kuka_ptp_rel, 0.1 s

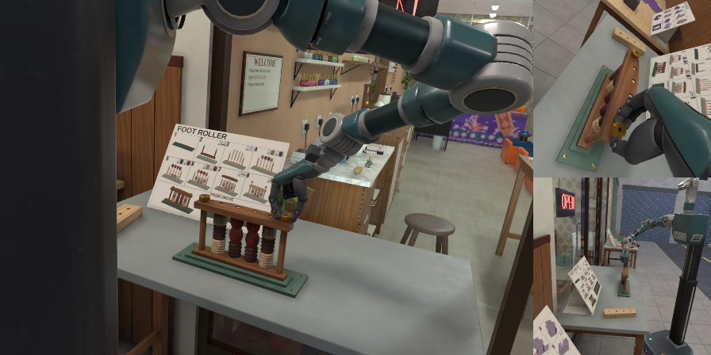R joints 9 81 -41 110 96 -35 -47, 385 -290 174, -1 -3 -100, 54 84 -3, 18, tips 15 31 124, 24 64 126, 6 63 125, -10 42 57, -22 41 51. Torso joints 884. Base. Camera -458 -191 504, 96 -5 -28, -3 -100 9

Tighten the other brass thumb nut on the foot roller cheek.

PTP_REL {A1 -0.83, A2 0.81, A3 -0.32, A4 1.79, A5 -8.79, A6 2.36, A7 12.93}
GRIP(3.6)
SET_index({index_x -0.7, index_y -0.9, index_z -0.4})
